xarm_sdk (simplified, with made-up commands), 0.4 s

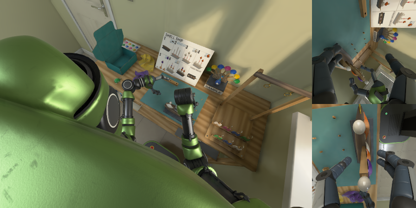R 438 72 939, 0 0 -100, -100 -1 0, 60, tips 0 -39 146, 12 39 147, -12 39 147. L 493 246 961, 56 -60 -57, 59 -20 78, 104, tips 0 61 146, 12 -60 147, -12 -60 146. Base. Camera 84 36 1605, 37 24 -90, 55 -84 0
right.set_servo_cartesian([438.0, 72.5, 938.8, 179.8, 0.0, -89.4])
right.set_gripper_position(407)
right.move_thumb(0.0, -38.8, 145.5)
right.move_index(11.5, 38.6, 146.6)
right.move_middle(-11.5, 38.6, 146.8)
left.set_servo_cartesian([492.9, 245.7, 960.7, 126.1, 14.1, 53.1])
left.set_gripper_position(704)
left.move_thumb(0.0, 61.3, 145.7)
left.move_index(11.5, -60.4, 146.5)
left.move_middle(-11.5, -60.2, 146.5)
base.move(0.0, 0.0, 0.0)

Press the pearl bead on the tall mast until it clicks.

right.set_servo_cartesian([437.3, 73.1, 928.7, 179.8, 0.2, -89.4])
right.set_gripper_position(402)
right.move_thumb(0.0, -38.1, 145.5)
right.move_index(11.5, 38.2, 146.6)
right.move_middle(-11.5, 38.1, 146.7)
left.set_servo_cartesian([492.8, 245.5, 960.6, 126.1, 14.1, 53.1])
left.set_gripper_position(706)
left.move_thumb(0.0, 61.5, 145.7)
left.move_index(11.5, -60.1, 147.1)
left.move_middle(-11.5, -60.8, 147.1)
